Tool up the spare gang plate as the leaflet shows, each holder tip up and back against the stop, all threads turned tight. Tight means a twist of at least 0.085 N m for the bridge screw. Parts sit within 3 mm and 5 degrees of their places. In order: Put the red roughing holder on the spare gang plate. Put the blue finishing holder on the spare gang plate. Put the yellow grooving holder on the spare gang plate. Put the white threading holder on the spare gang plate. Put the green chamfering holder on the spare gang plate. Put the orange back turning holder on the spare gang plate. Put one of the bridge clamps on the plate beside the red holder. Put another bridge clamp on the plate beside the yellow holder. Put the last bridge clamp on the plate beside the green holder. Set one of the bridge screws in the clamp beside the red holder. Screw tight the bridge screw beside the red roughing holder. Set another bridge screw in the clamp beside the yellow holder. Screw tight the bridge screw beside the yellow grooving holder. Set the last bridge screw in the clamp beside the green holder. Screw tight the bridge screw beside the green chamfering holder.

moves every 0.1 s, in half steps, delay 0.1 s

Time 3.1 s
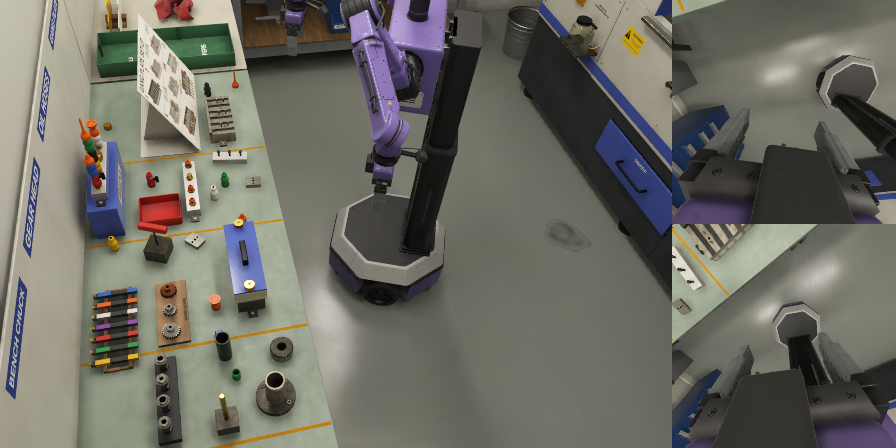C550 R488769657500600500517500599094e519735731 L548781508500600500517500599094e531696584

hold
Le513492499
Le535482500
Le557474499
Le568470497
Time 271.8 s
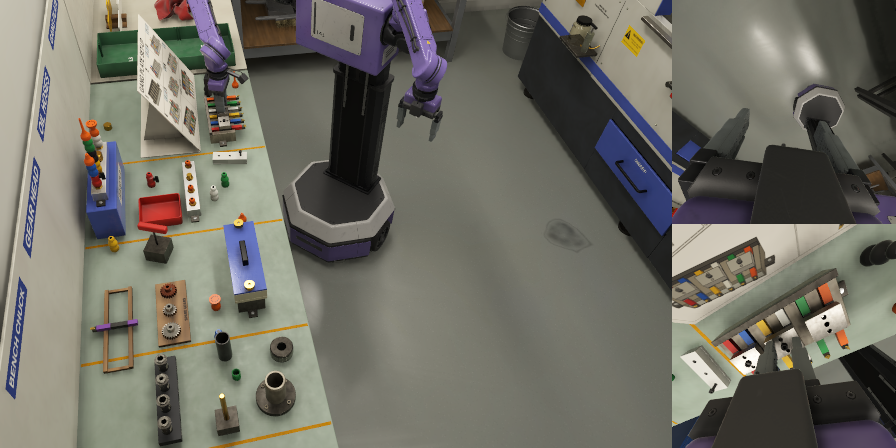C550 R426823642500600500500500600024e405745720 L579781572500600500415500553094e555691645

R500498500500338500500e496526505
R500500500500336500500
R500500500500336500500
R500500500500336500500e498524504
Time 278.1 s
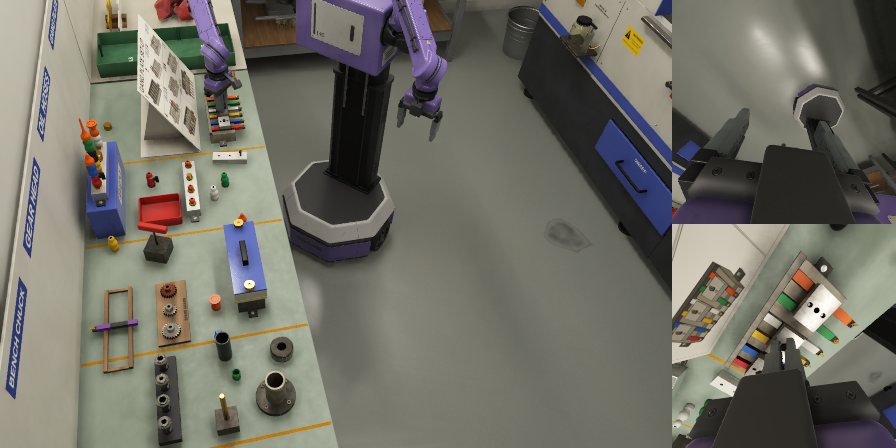C550 R426824642500600500548500588009e405744720 L579781572500600500415500553094e555692645

hold
R500496500
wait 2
R500496500500452500515
R500494500500404500500e497516502
R500494500500364500500
R500496500500348500500e496524505
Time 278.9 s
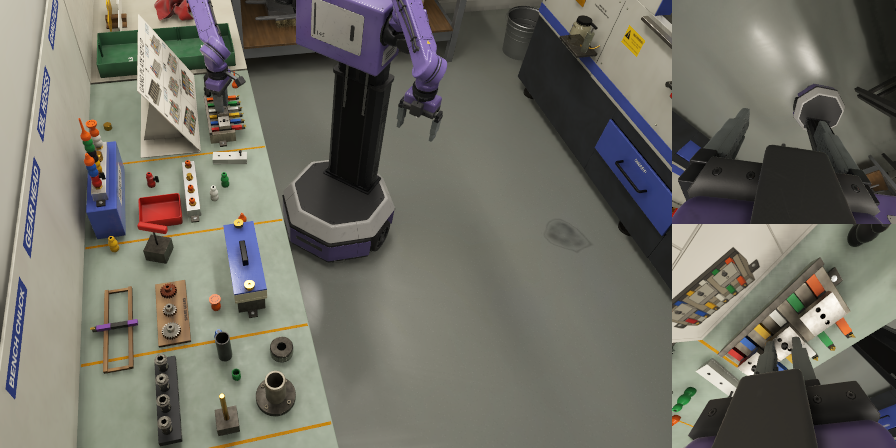C550 R426823642500600500521500598024e405744720 L579781572500600500415500553094e555692645

R500498500500342500500
R500500500500340500500e496526505
R500500500500340500500
R500500500500340500500e496526505
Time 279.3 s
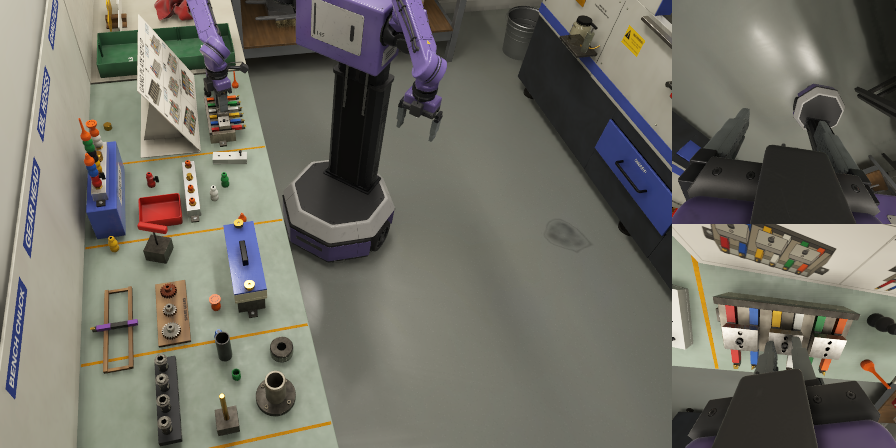C550 R426823642500600500440500580024e405748721 L579781572500600500415500553094e555692645

R500500500500340500500
R500500500500340500500
R500500500500340500500e498524504
R500500500500340500500
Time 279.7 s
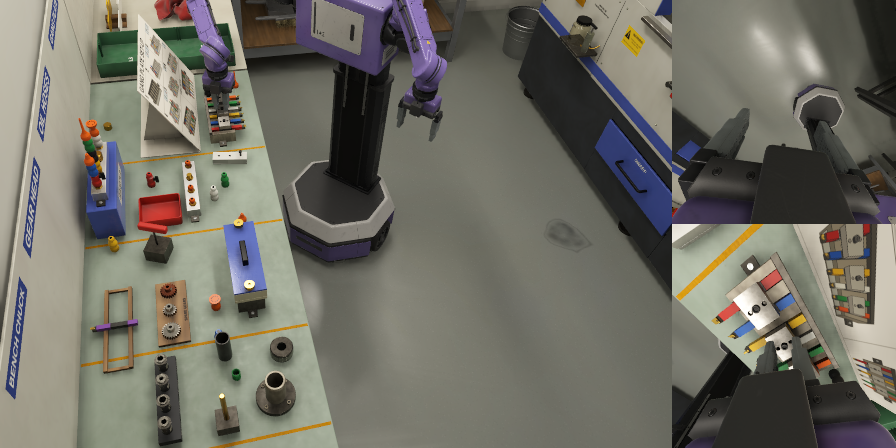C550 R426823642500600500400500505024e404751722 L579781572500600500415500553094e555691645

R500500500500342500500
R498500501500342500500e499520505
R498500501500340500500
R501500502499340498500
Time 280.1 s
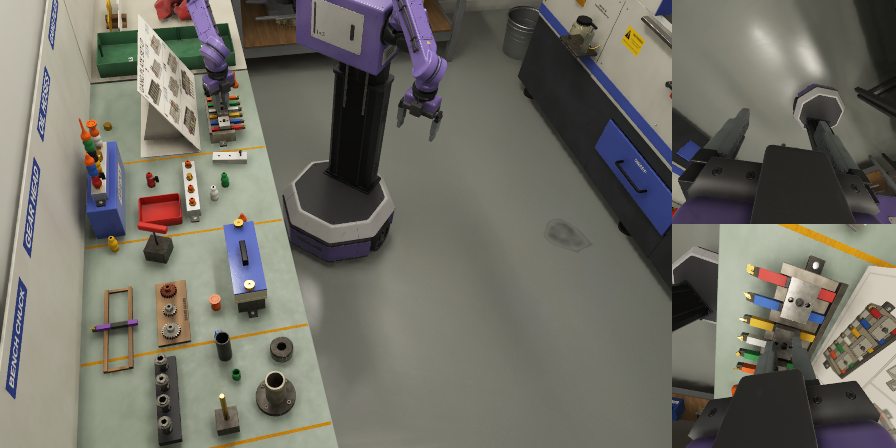C550 R425823642500600500432500427024e404754722 L579781573500600500415500553094e555691645

R500498500499340498500e498518504
R500500500499340498500
R500500500500340500500
R500500500498340501500e499520503 Le499500498
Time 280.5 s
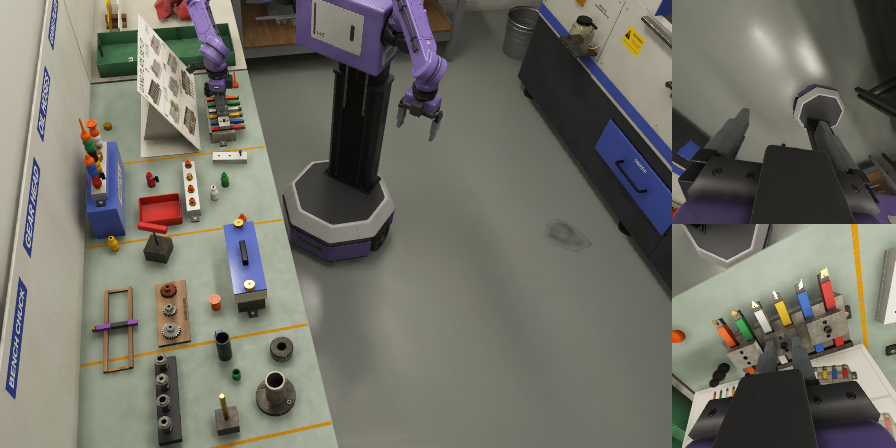C550 R426823642501600500513500401024e404757723 L579781572500600500415500553094e555692645

R500500500498340501500
R501500502499340498500
R501502502500340500500e501520502
R500502500500340500500
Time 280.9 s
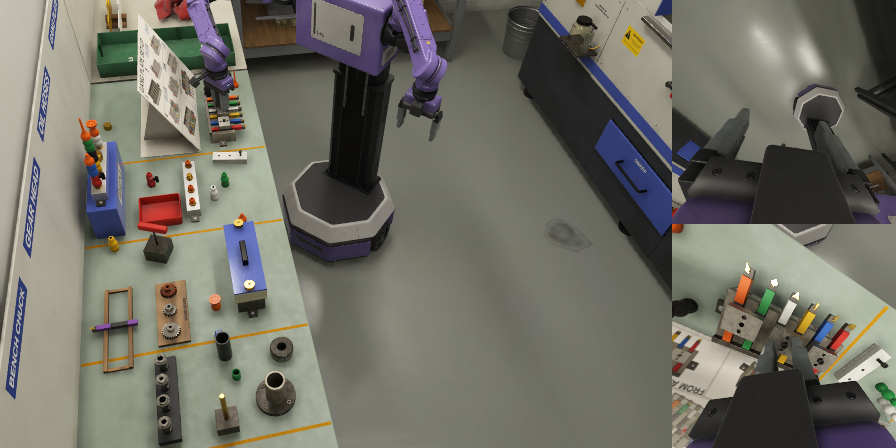C550 R426823642500600500585500447024e404760723 L579781572500600500415500553094e555692645

R500504500500340500500
R500504500499348498500e502524503
R500504500499390498500
R500502500500436500500
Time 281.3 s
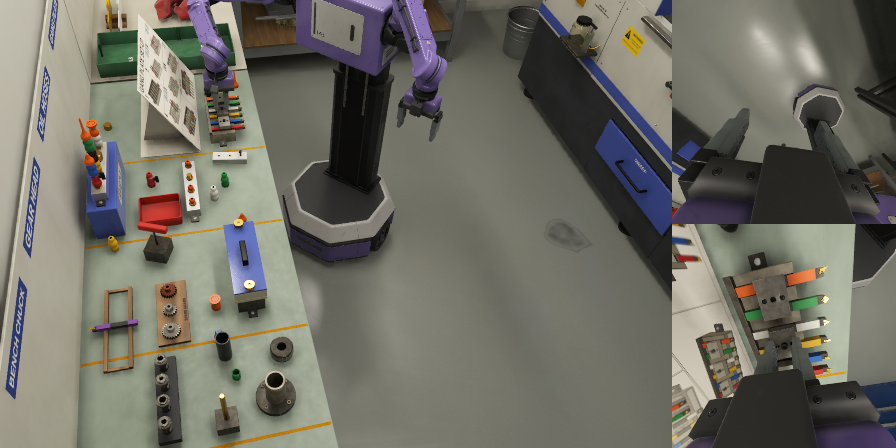C550 R426823642500600500596500529024e404763723 L579781572500600500415500553094e555691645

hold
R502500499500492500500
hold
hold
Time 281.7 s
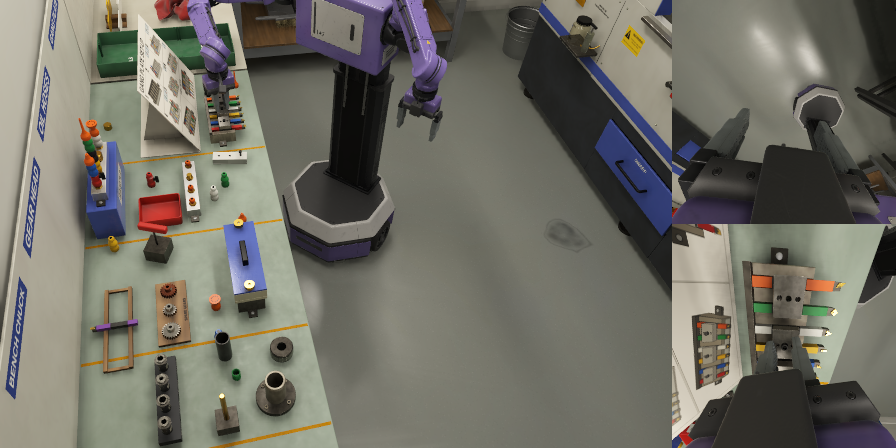C550 R426823642500600500589500546024e404765723 L579781572500600500415500553094e555691645

R500500500500550500476
R500500500500598500500
R500500500500638500500e498486501
R500498500500652500500
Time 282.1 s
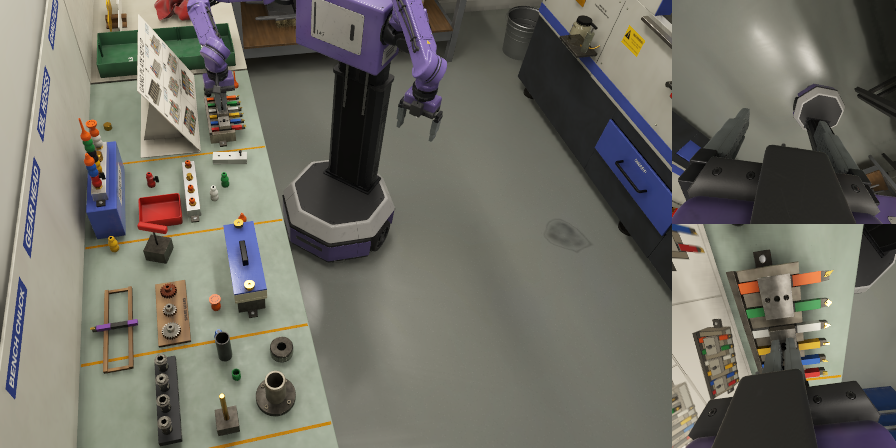C550 R426824642500600500598500518008e404764723 L579781573500600500415500553094e555691645

R500498500500656500500
R500498500500658500500e499480498
R500498500501658502500
R500498500501660502500e500488500
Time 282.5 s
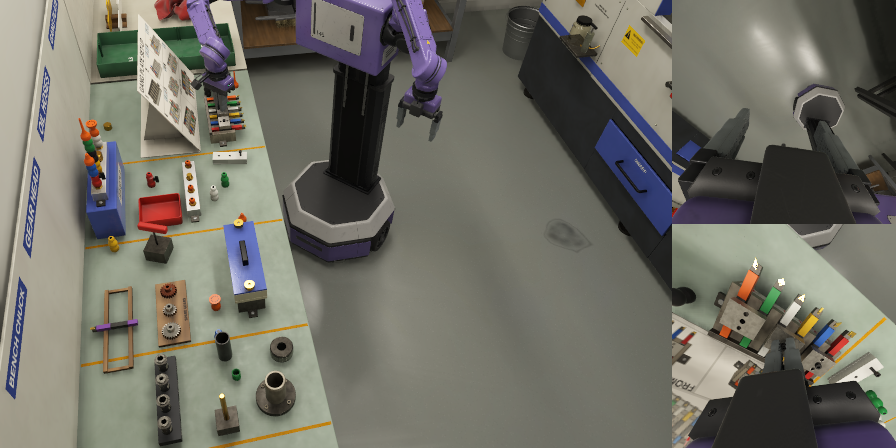C550 R425824642500600500578500438008e404761723 L578781573500600500415500553094e555692645

R500498500500660500500
R502498499500660500500
R502498499500660500500
R502498499500658500500e501480497
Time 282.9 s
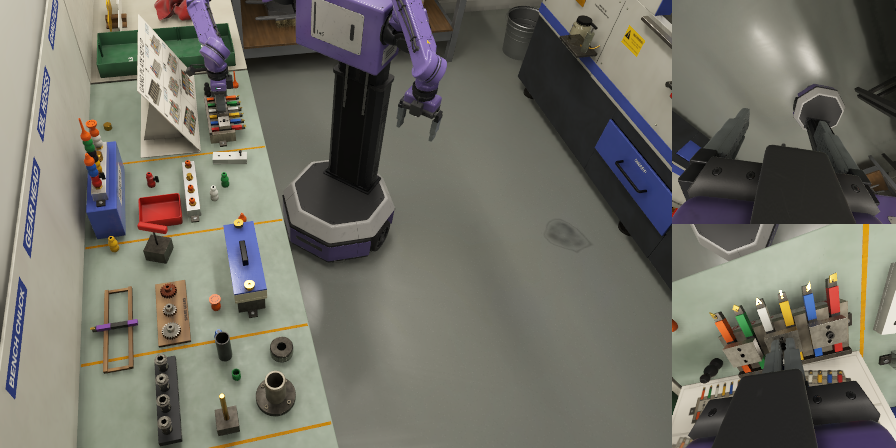C550 R425824642500600500502500400008e404758723 L578781573500600500415500553094e555691645

R502498499500658500500
R502498499500658500500e501486497
R502498499500660500500
R501498497500660500500e501484497
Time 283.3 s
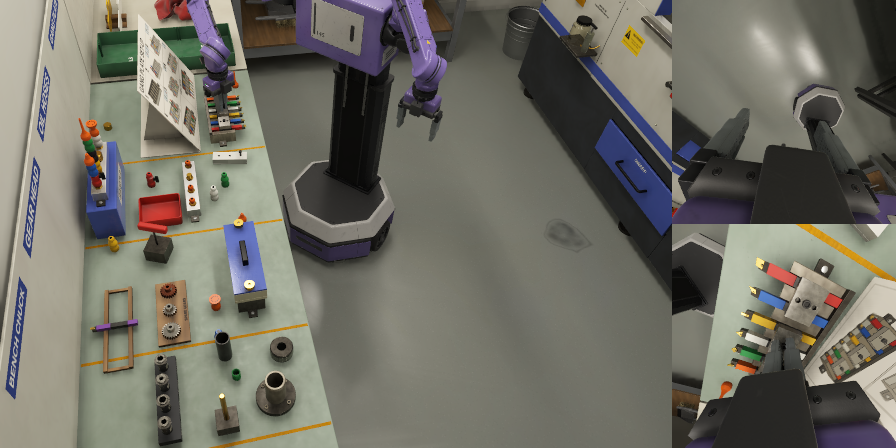C550 R425824643500600500425500434008e404755722 L578781573500600500415500553094e555692645

R501498497500660500500
R501498497500660500500e501484495
R501498497500660500500
R499498498500656500500
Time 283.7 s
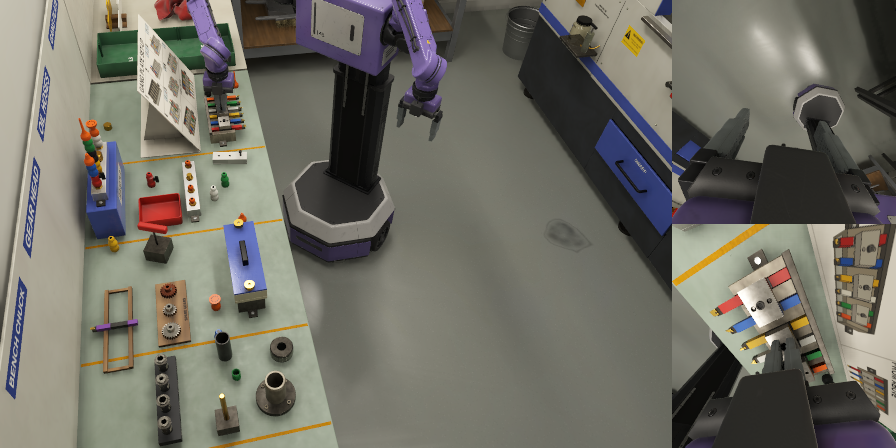C550 R426824642500600500401500514008e404752722 L579781573500600500415500553094e555692645

R500500500500456500500e500504500
hold
hold
hold
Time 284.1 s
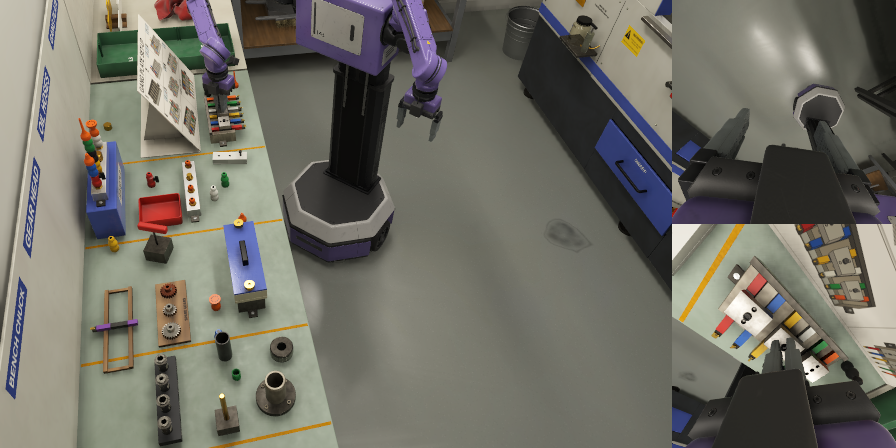C550 R426824642500600500404500527009e404751721 L579781573500600500415500553094e555691645

hold
R500468500500482500516
R502436499500484500500
R506400490500480500500
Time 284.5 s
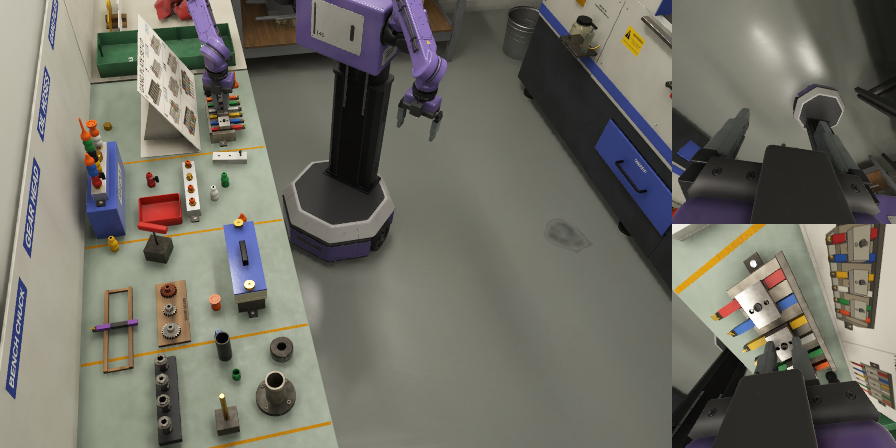C550 R426822642500600500400500509024e404752722 L579781572500600500415500553094e555692645

R511386480500474500500e506460487
R517386462500448500500e510460466
R525398444500422500500e513470446
R532420424500404500500e519476422
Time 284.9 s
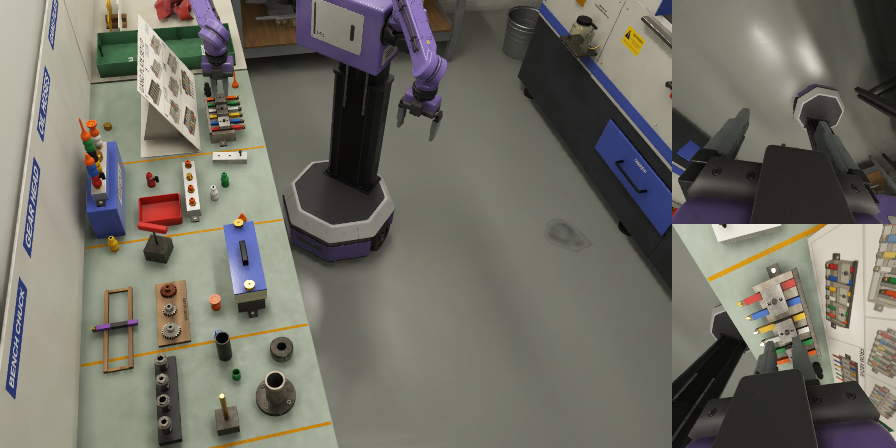C550 R427804639500600500401500489024e405746720 L579781573500600500415500553094e555691645

R541440407500396500500e526488402
R548462391500396500500e535500385
R553480381500398500500e544512377
R556502377500398500500e551526377
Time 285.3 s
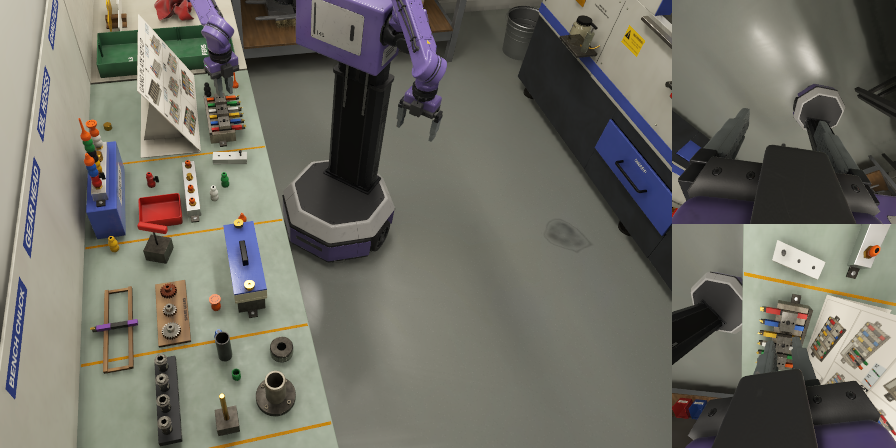C550 R433795624500600500421500438024e408743706 L579781573500600500415500553094e555692645

R555522380498396501500e557538383
R549546393497394499500e557554395
R541566407497394499500e553566416
R530588429497396499500e543576435
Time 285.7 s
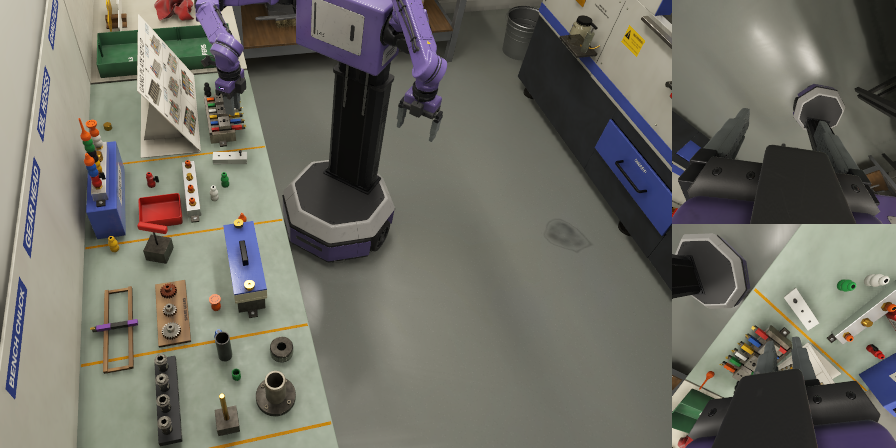C550 R442798605500600501468501405024e417748687 L579781572500600500415500553094e555691645

R521602448498402501500e534580459
R512604470498430501500e522572478
R506592483498460501500e515560486
R502562492e507536496
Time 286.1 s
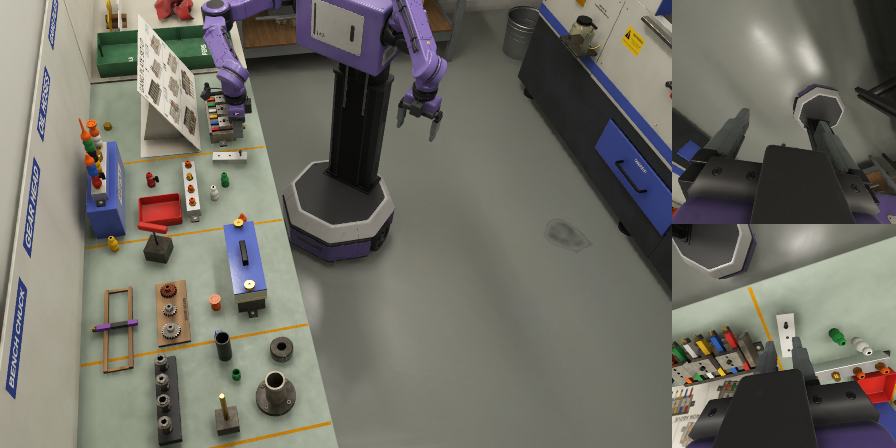C550 R445813597500600501516501401024e424759678 L579781572500600500415500553094e555692645

R501534497
hold
hold
hold
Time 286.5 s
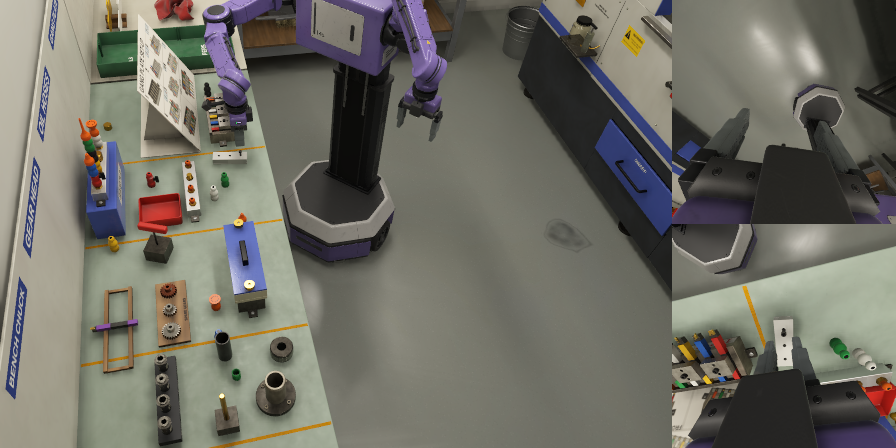C550 R445819596500600500520500402024e425764678 L579781572500600500415500553094e555692645

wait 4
R498502501
hold
hold
R500500500
hold
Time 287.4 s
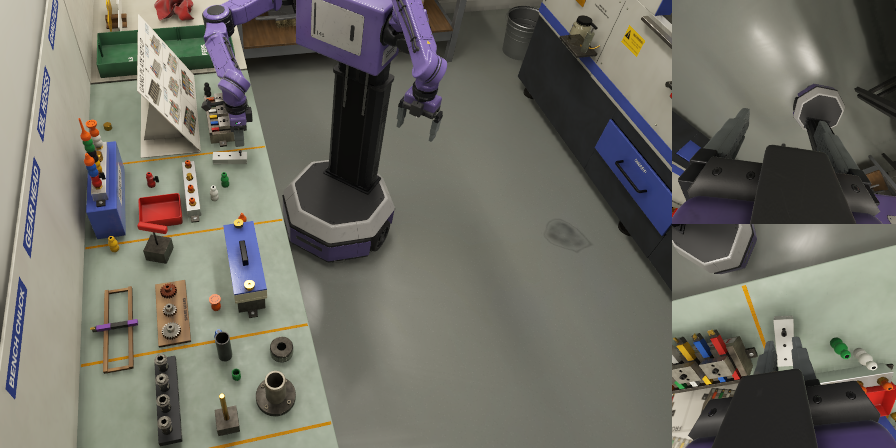C550 R445819596500600500520500402024e424764678 L579781572500600500415500553094e555692645

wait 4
R501524502
R501548502
R501564502
R500562500
R500544500
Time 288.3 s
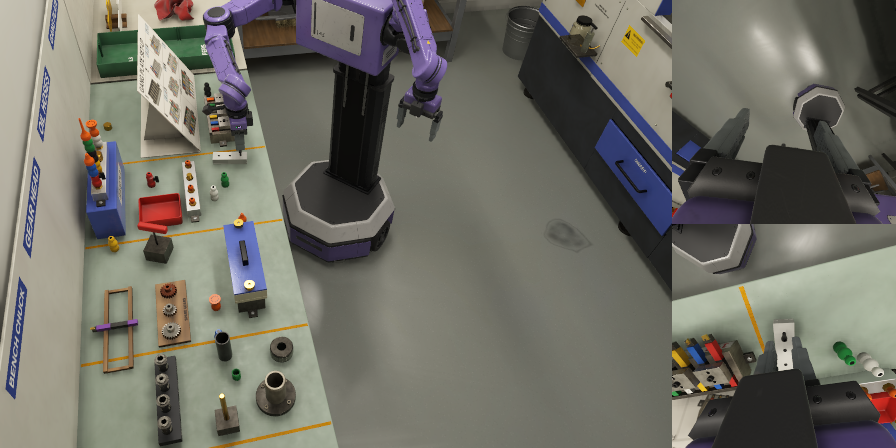C550 R445825596500600500520500402024e425766678 L579781573500600500415500553094e555692645

hold
hold
hold
hold
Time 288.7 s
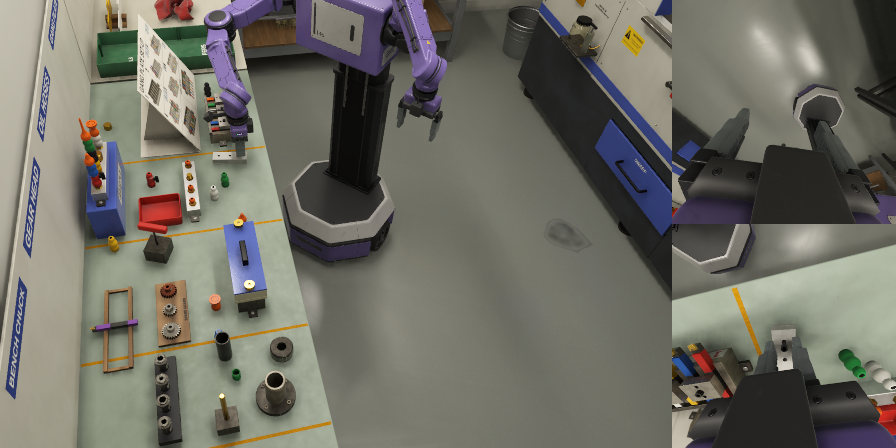C550 R445830596500600500520500402024e425768678 L579781572500600500415500553094e555692645

R500500500500500500476
hold
hold
hold
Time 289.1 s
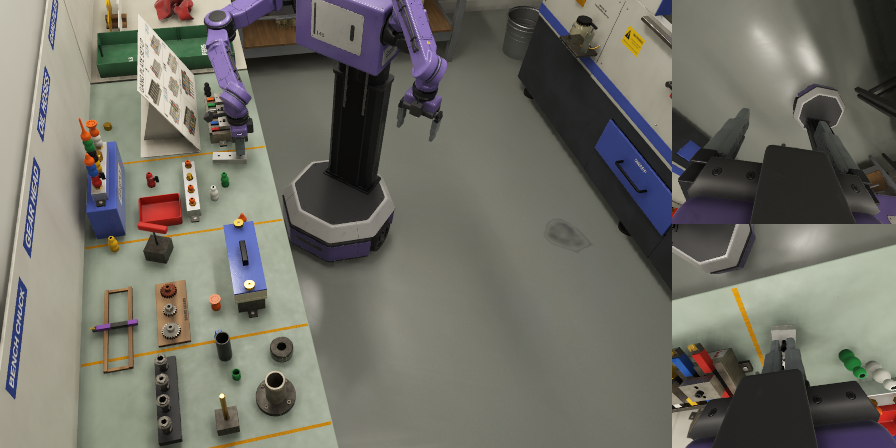C550 R445830596500600500520500402009e425768678 L579781572500600500415500553094e555692645

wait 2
R501466502e497492502
R501432502e494474501
R500394500498496501500e490452503
R499374503500486500500e492442502
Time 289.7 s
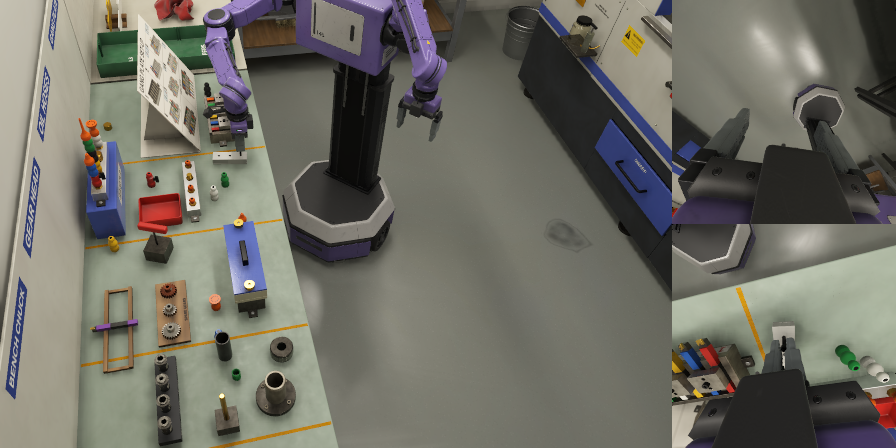C550 R445824596500600500520500402009e425767678 L578781572500600500415500553094e555692645

R498362508500464500500e492440502
R494362517500440500500e488444512
R488372535500422500500e480452521
R477386553500414500500e468462540
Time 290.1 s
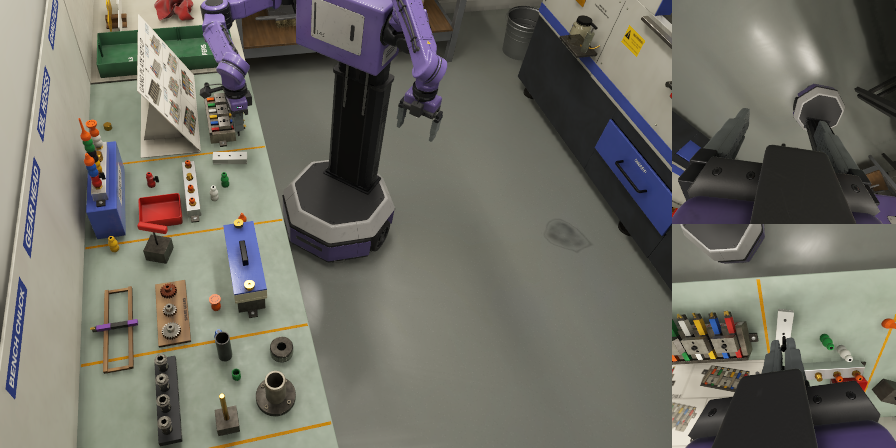C550 R445803598500600499540499408009e423758679 L579781572500600500415500553094e555691645

R471410577502410499500e456478556
R462430597502408499500e447490572
R455456614503410501500
R451474626503414501500
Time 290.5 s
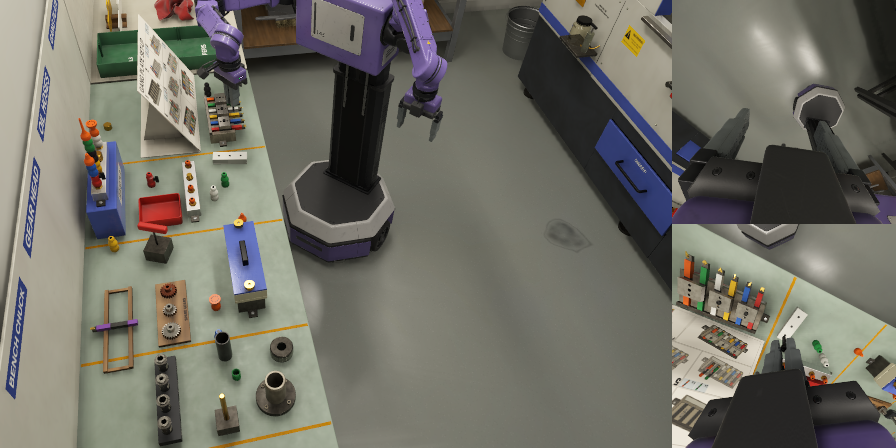C550 R440789610500600499578499438009e417754686 L579781572500600500415500553094e555691645

R449490634503418501500
R448498637502420499500e450526624
R449506639502422499500e461534632
R450516636502420499500
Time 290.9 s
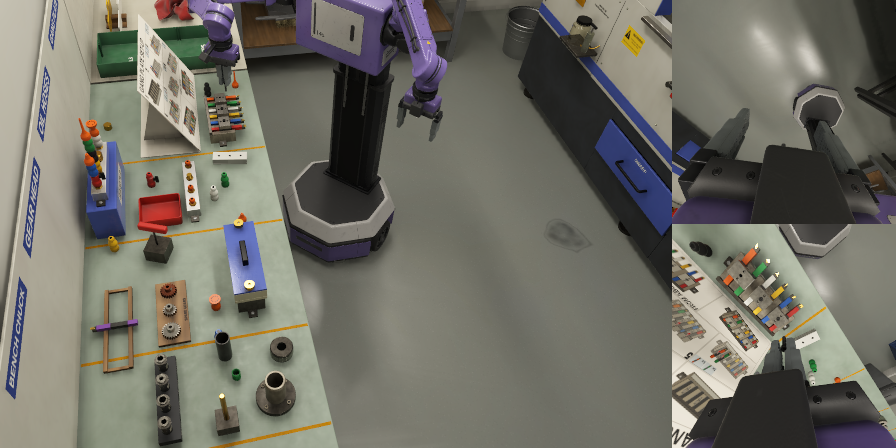C550 R432786630500600499598500479009e408756704 L579781572500600500415500553094e555692645

R452532628503416501500
R456550616503412501500e492530625
R465574595503410501500e500530611
R473592573503414501500e506530594
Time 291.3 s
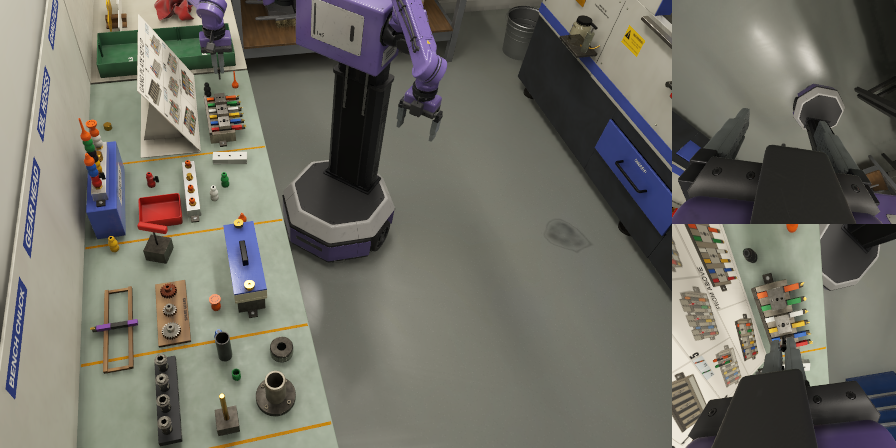C550 R425791650500600499597500525009e404762725 L579781573500600500415500553094e555692646

R483596547502438499500e509534567
R490586527500464500500
R495560512
hold
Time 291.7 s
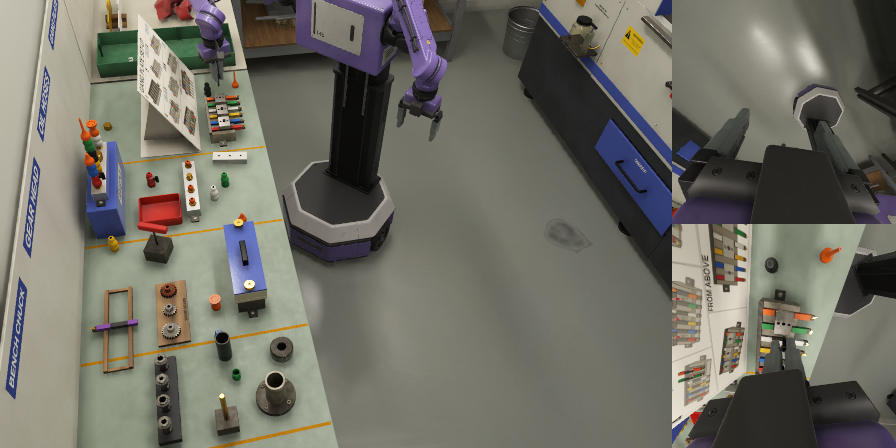C550 R422806658501600500584499555009e405767738 L579781573500600500415500553094e555692645

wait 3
R500500500
hold
hold
R500514500
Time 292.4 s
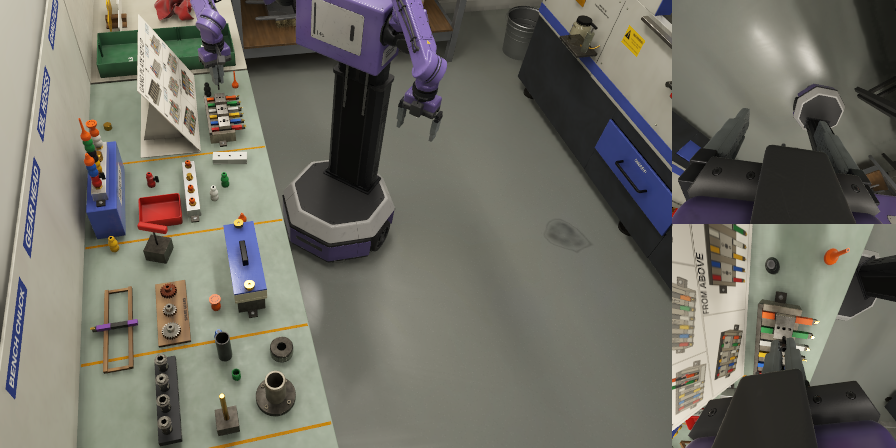C550 R422808658500600500583500556009e405768739 L579781572500600500415500553094e555692645

R500528500
R501538502502500499500
R501536502
R501526502
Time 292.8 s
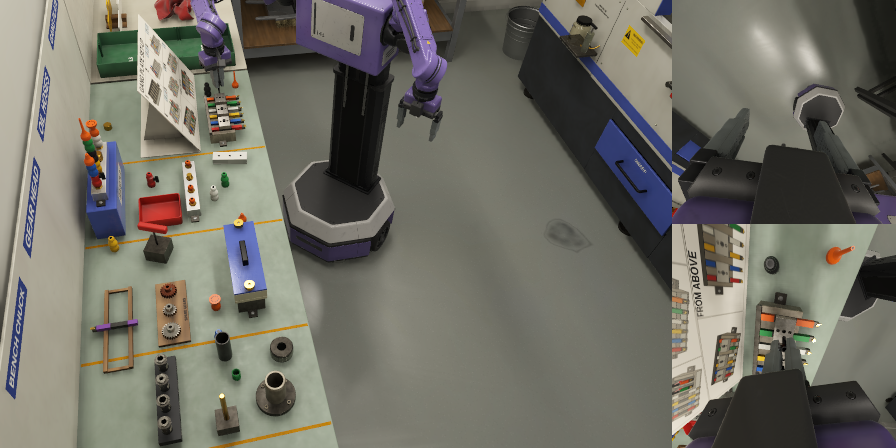C550 R422812658501600500583499555009e405769740 L579781572500600500415500553094e555692645

R500514500
hold
hold
hold
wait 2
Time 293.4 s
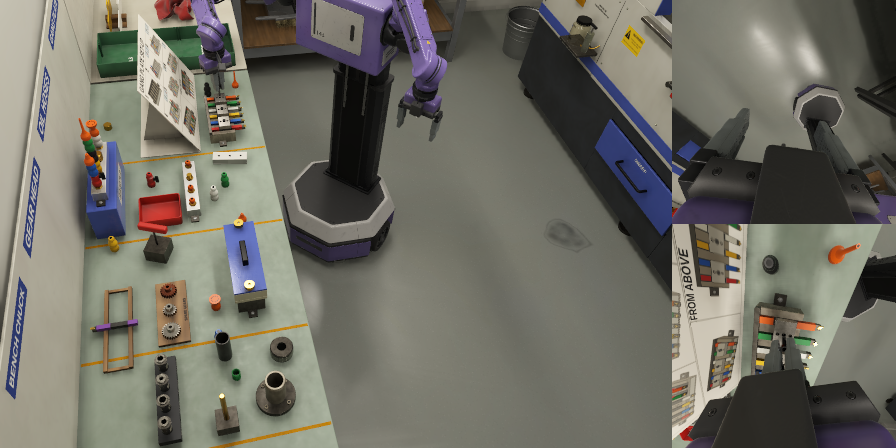C550 R422815658501600501583499556009e406770740 L579781572500600500415500553094e555692645

hold
R500502500
R500506500
R500512500
R500514500
R500516500
R500514500
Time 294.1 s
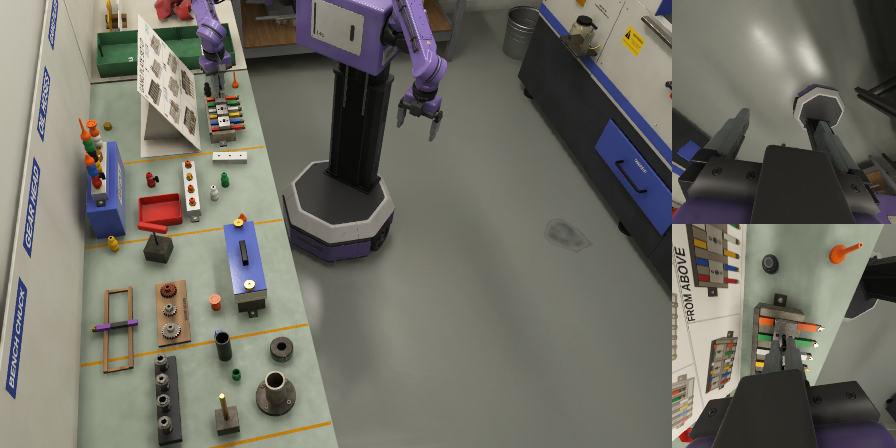C550 R422816658501600501583499556009e406770740 L579781572500600500415500553094e555692645

R500516500
R500516500
R500516500
R500514500
